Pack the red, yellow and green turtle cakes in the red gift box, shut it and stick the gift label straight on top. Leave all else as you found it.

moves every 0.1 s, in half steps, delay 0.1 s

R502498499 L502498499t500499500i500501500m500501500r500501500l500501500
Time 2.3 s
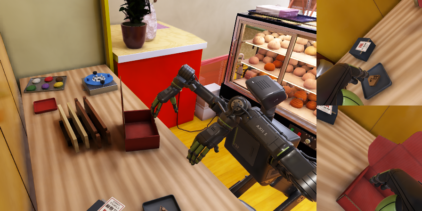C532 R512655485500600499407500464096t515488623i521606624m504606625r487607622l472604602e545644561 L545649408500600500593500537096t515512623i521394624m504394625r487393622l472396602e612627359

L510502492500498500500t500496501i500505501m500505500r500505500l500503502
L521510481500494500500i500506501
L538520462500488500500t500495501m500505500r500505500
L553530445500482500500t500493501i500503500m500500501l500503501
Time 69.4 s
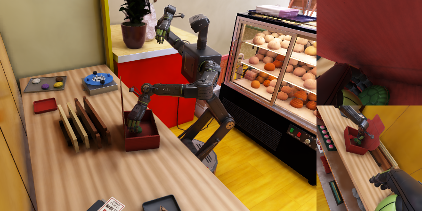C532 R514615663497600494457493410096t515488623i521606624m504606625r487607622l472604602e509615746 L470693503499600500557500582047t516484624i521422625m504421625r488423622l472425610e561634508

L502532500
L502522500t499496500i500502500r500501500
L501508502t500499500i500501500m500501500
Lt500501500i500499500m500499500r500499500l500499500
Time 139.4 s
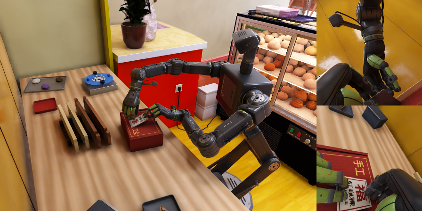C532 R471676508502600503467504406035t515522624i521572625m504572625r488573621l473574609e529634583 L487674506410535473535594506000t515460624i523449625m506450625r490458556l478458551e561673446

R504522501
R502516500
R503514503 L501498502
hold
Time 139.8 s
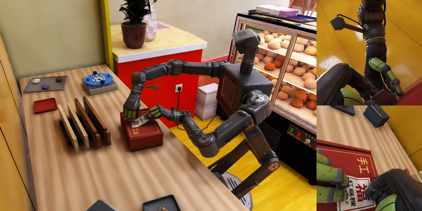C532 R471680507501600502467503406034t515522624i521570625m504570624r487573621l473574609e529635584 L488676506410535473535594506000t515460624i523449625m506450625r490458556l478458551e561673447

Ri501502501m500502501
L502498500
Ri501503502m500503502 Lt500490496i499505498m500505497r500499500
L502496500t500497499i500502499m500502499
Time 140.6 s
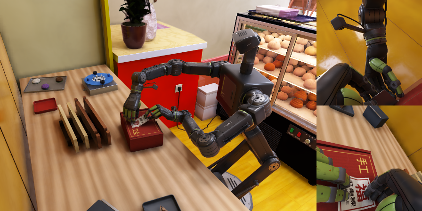C532 R471680508501600501466502406034t515522624i521570626m504571625r487573621l473574609e529635584 L488676506410535473535594506000t515463624i524448625m506449625r490458556l478458551e561673447

R500516502 L512494503t500515499l501503504
Ri500505500 L515496506t500512499r500501507l500501504
L517496506t499506498l500501502
Ri500507501 L521496507t499501498r500501503l501502503
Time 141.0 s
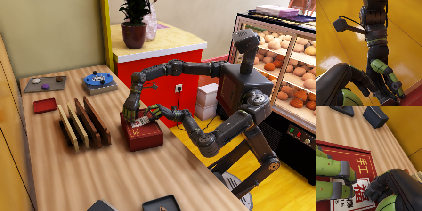C532 R471680507501600501467502406033t515522624i521569625m504571625r488573621l473574609e529635583 L488675506410535473534594506032t516480625i524434625m506433625r490460560l478460555e561673447

Rm500505502 L523496508t499499499r500500502l501502503
Ri499508501m500506502 L518496509t499498499r500500502
R501514504i499508501m500506502 L511498507t499497500
Lt499496500r500500501l500499501
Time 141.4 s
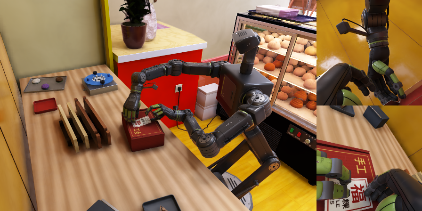C532 R471680507501600501467502406034t515522624i522570625m504571625r487573621l473574609e529635584 L491675507410534473534594506034t515481624i524433625m506433625r490460565l479462558e561673447

Ri499507501 Lt500495500r500500501
Lt500495500l500499501
Rm500505503 Lt500496500
Ri500506501 Lt500497500
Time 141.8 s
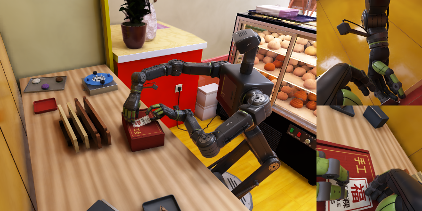C532 R471680507501600501467502406036t515522624i521573625m504572625r487573621l473574609e529635583 L491675507410535473534594506030t515477624i524433625m506433625r490460566l479461559e561673447

Ri500504501 Lt500498500
hold
R501516502502500500500i500502501m499504502
R503518505495502503500
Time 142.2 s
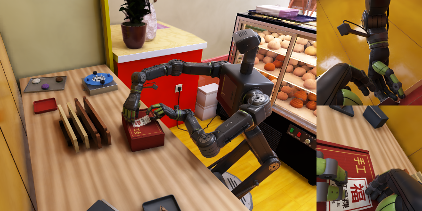C532 R471680507501600501467501406037t515522624i521575626m504572626r487573621l473574609e529635583 L492675507410535473534594506026t515474624i524433625m506433625r490460566l479461559e561673447

R503518505493502502500i501502501
Ri501502501
R501518502502500499500i501501500 L504498501
R500518502 L508498500
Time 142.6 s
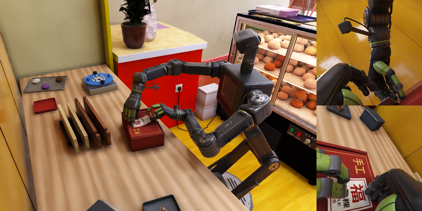C532 R471680508498600496466496406037t515522624i521574626m504573626r488573621l473574609e529637587 L491675508410535473535594506026t515474624i524433625m506433625r490460566l479461559e561673447

Ri501500500 L512498501
R500516502i500499500 L512498503
R498516501 L513498505
Rt499500500m499504501 L515498506
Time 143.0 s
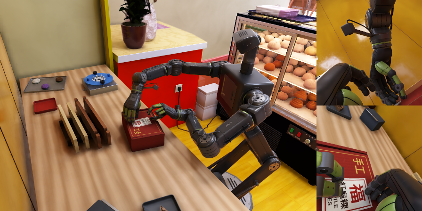C532 R471680507499600496466496406037t516522624i522574626m504572626r488573621l473574609e529637587 L493674508410535473534594506026t515474624i524433625m506433625r490460566l479461559e561674447

Ri500499499m499504501 L515498506
Ri499498499 L517498504
R500516502 L514498503
Rt499501500m500501500
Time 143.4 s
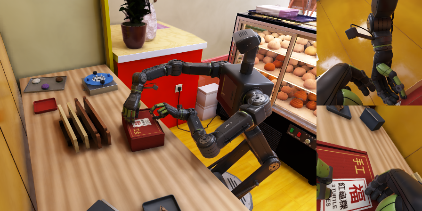C532 R470680507499600497466496406037t516521624i521573625m504573626r487573621l473574609e529637586 L497674509410535473535594506026t515474624i524433625m506433625r490460566l479461559e561675448

Rt500506500i500498500m500498500
Rt500512498i500495499m500496499
Rt500515497i500493499m500495499
Rt500513497i500495499r500494500l500494500
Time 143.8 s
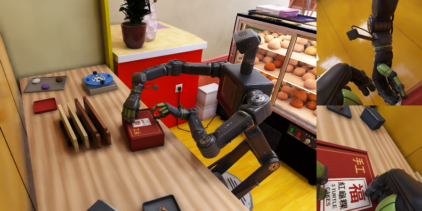C532 R470680508499600497466497406032t516523624i521569625m504572625r487573621l473574609e529637586 L497674509410535473535594506026t515474624i524433625m506433625r490460566l479461559e561675448

Rt500505499i500499500m500497500
Rt499489502i500506501m500503501r500501500l500501500
Ri500508502
Rt499488502i501509502m501504501
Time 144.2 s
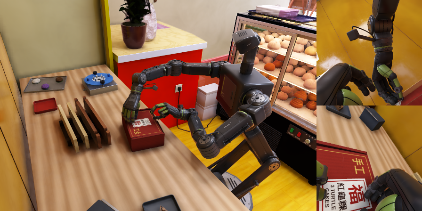C532 R470680507499600496466496406022t516531622i521566624m504569624r487570622l473572609e529637586 L497674509410535473535594506026t515474624i524433625m506433625r490460566l479461559e561675448

Rt499488502i501509502m501504501 L500498500
Rt499489502i501509502m500503502
R501512502t499489502i500509502m500503502 L502498499e504508499
R501502502t499489502i500509502 L515494498e514518495
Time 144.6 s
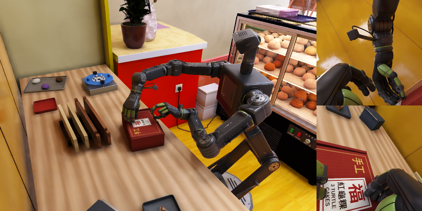C532 R470680507499600497466496406032t516525624i521570625m504572625r487572622l473574609e529637586 L497674509410535473534594506026t515474624i524433625m506433625r490460566l479461559e561675448

R505492503 L528490495e521526491
R517486504502500499500 L538484489e526526486
R532482506504500499500t500504499i500499499m500499499 L543476484e527526482
R541484508506500500500t500506499i500495499m500498499 L541470477500500502500e529520476
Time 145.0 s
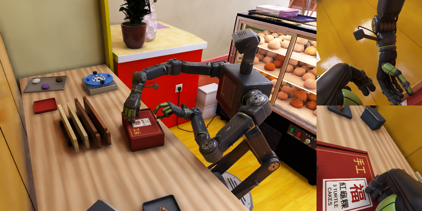C532 R472679508500600498466498406046t515515625i521578627m504574627r487572622l472574609e529636588 L503672507410535473535594506026t515474624i524433625m506433625r490460566l479461559e565680446

R545492511507500498500i500495499 L534470472e530516472
R541500508505500497500i500496500 L526472471e523504473
R532510506505500497500i500498500 L520480476
R517518504 L512486486
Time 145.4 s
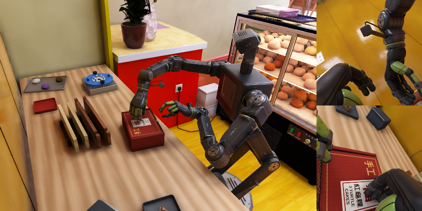C532 R481678510501600503466503406037t515521624i521572626m504572626r487572622l473574609e529633594 L510666501410535473534594506026t515474624i524433625m506433625r490460566l479461559e571683441

R506520501
R502514500
R503508503
R503498503
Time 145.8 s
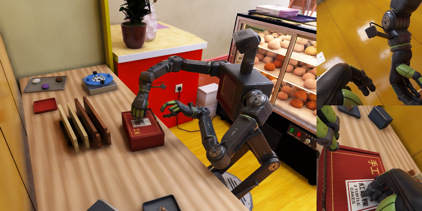C532 R482680510501600502466503406035t515521624i521571625m504571625r487572622l473574609e529633595 L511665500410534473534594506026t515474624i524433625m506433625r490460566l479461559e572682439

R505486503m499501500
R517482506502500500500
R531482510
R534496513
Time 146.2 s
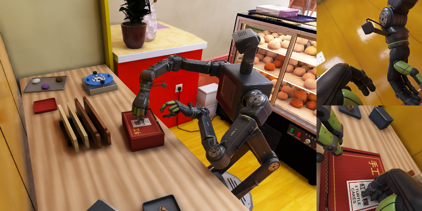C532 R484678511501600504466504406036t515521624i521572626m503572625r487572622l473574609e529632596 L510665500410535473534594506026t515474624i524433625m506433625r490460566l479461559e572682439

R531506510m501499500
R517518506
R508522502
R502514500
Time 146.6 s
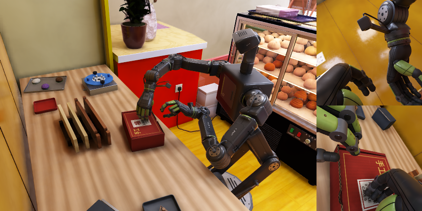C532 R489680512501600503466503406036t515521624i521572626m504572625r487572622l473574609e530632601 L511665500410535473534594506026t515474624i524433625m506433625r490460566l479461559e572682439

R501508502
R501496502e500492494
R503480505m500501500e501482496
R501458511
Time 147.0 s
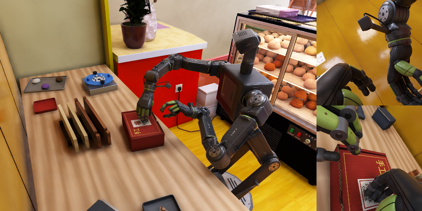C532 R489680512501600503466504406036t515521624i521572626m504571625r487572622l473574609e530632601 L511665500410535473534594506026t515474624i524433625m506433625r490460566l479461559e572682439

R501442521
R502434540
R502430556
R501432562
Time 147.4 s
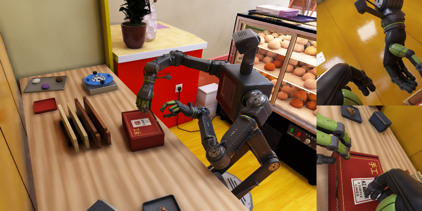C532 R488669517501600503466504406036t515521624i521572626m504572625r487572622l473574609e531627604 L511665500410535473534594506026t515474624i524433625m506433625r490460566l479461559e572683439

R500436558
R499450543e513476524
R501466527
R501482513
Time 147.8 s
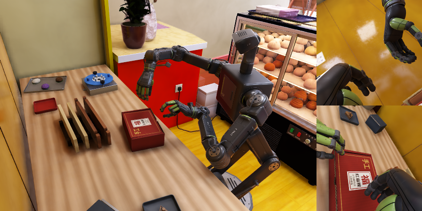C532 R488656530501600503466503406036t515521624i521572626m504572625r487572622l472574609e534622612 L511665501410535473534594506026t515474624i524433625m506433625r490460566l479461559e572683439

hold
R502498500
hold
hold
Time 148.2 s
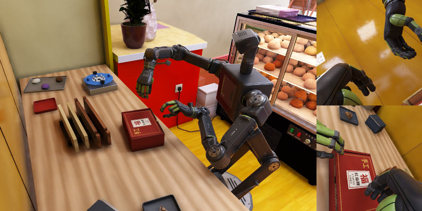C532 R488654531501600503466504406036t515521624i521572626m504572625r487572622l473574609e535621613 L511665500410535473534594506026t515474624i524433625m506433625r490460566l479461559e572683439

hold
R502498499
L504498501
hold
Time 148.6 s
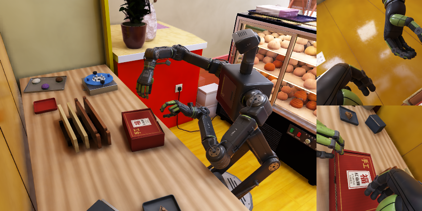C532 R488654531501600503466504406036t515521624i521572626m504572625r487572622l473574609e535621613 L511665500410535473534594506026t515474624i524433625m506433625r490460566l479461559e572683439

hold
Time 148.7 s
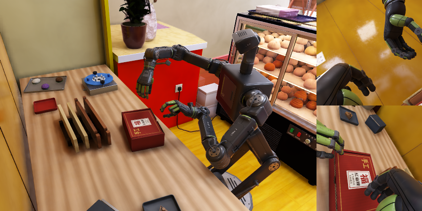C532 R488654531501600503466504406036t515521624i521572626m504572625r487572622l473574609e535621613 L511665500410535473534594506026t515474624i524433625m506433625r490460566l479461559e572683439

hold
hold
hold
hold
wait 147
done
